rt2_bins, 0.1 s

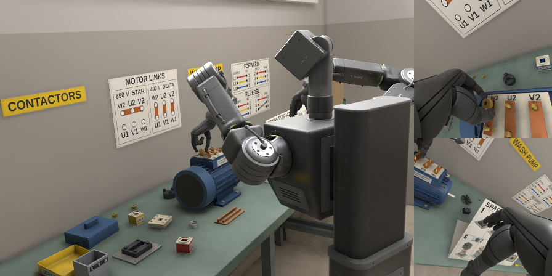R 382 -266 302, 0 0 -100, 100 0 0, 81, tips 13 -10 103, 18 89 104, 3 90 105, -11 90 102, -24 88 86. L 579 52 202, 0 -1 -100, -51 -86 0, 13, tips 13 -22 105, 13 -57 106, 6 -37 62, -8 -34 55, -18 -33 50. Base. Camera -687 822 599, 82 -52 -23, -55 -84 -7

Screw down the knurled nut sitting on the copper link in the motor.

0 128 128 128 128 128 128 0 128 128 128 128 128 128 128 128 128 128 128 128 128 128 128 127 128 128 128 128 128 232 127 123 128 128 133 128 128 128 128 128 128 128 128 128 128 128 128 128
